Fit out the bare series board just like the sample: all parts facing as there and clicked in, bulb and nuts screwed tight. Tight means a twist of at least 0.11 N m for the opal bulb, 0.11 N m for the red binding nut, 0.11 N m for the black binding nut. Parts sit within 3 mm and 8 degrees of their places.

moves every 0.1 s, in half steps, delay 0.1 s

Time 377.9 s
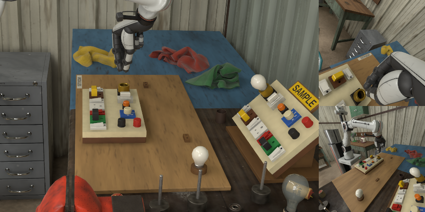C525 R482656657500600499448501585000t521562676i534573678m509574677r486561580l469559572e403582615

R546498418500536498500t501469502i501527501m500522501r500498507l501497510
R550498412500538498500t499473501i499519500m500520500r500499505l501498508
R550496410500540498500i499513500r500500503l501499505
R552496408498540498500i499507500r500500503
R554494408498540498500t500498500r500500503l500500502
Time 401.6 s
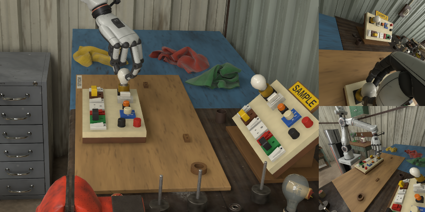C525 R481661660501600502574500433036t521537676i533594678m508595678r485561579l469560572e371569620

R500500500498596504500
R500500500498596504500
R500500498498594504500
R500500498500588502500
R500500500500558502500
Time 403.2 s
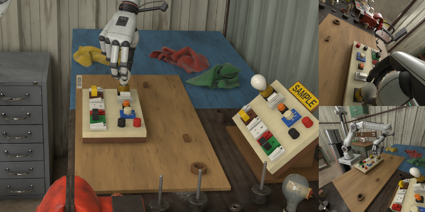C525 R481661660500600500474500403040t522535677i534596678m508596678r485561579l469560572e399585637

R498496498502420500500t500494500i500506500m500507500r500498506l501498505
R498494498502408498500t500496500r500498505l501498504
R498494498500404498500r500498509l501498508
R498494498500404498500l500499505
R498496498502404498500m501500500r500499507l500500504
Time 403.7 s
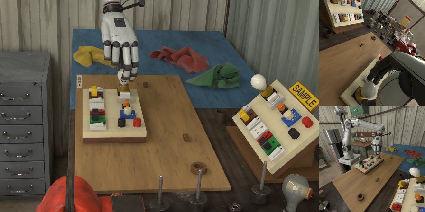C525 R481662660499600500545500411053t521529676i534603678m508604678r486558586l469557577e381573628

R496496498502402498500r500500503l501500502
R496496498504404496500r500500503l501500502
R498494496504416496500l501500502
R500494496502434496500l500499502
R500496498502448498500
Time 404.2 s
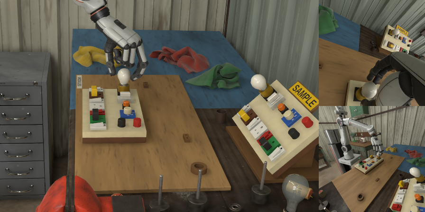C525 R480662660498600499598501479053t521529676i534603678m509604678r486557594l470556583e362567613

R500498498504454498500l501499501
R500496496504454498500
R500496496502456498500
R500496496502458500500
R500498496502460500500
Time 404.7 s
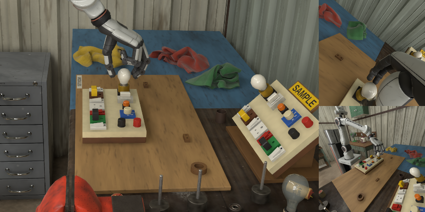C525 R481662660500600499597501525053t521529676i534603678m509604678r486557594l470555584e359566609

R502498496502460500500
R502496498502460500500
R500498498502456500500
R498498498502454500500
R500496498502454500500
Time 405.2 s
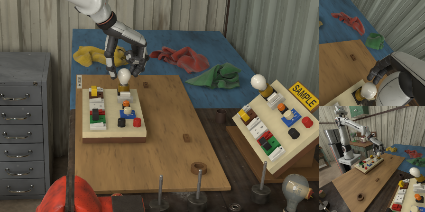C525 R481662659500600499580501561053t521529676i534603678m509604678r486557594l470555584e362567610

R502498498502452502500
R502498500502444502500
R502498500502436502500
R500498498502430502500
R500500498502420504500
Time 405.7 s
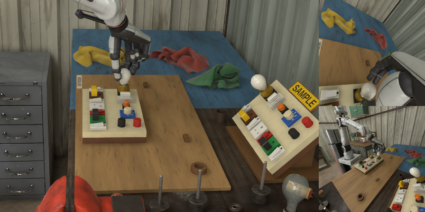C525 R481661659501600499540500592053t521529676i534603678m509604678r486557594l470555584e374569611

R500500498500412504500
R500500498500408504500
R500500500500408504500
R500500500500430504500
hold
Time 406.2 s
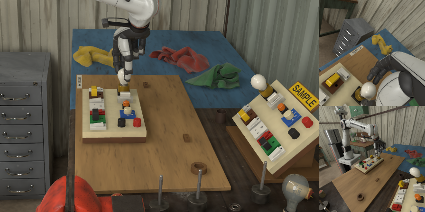C525 R481661659502600500460501592053t521529676i534603678m509604678r486557594l470555584e397578614

R500498498498494504500
hold
Rm500499500
Rt500505500i500495500m500494500
hold
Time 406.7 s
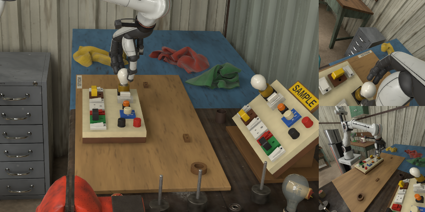C525 R482661659500600500448500585053t521529676i534603678m509604678r486557594l470555584e402582616

Ri500495500m500494500
Rt500504500i500495500m500494500
Ri500495500m500494500
Rt500504500i499500500m500499500
R498498498t500502500i499498500m500498499
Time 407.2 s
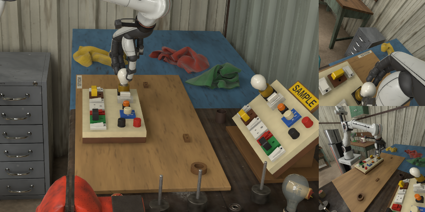C525 R482661660500600500448500585039t522535677i534596678m509595679r486557594l470555584e403582616

Rt500507499i499496499m499496498r500500497l500501498
Rt501511497i500493498m499493497r500500496l501500496
Rt501512497r500500496l501501496
Rt501512497i499492498m500492498r500500496l501501496
Rr500500496l501501496
Rr500501496l500501497
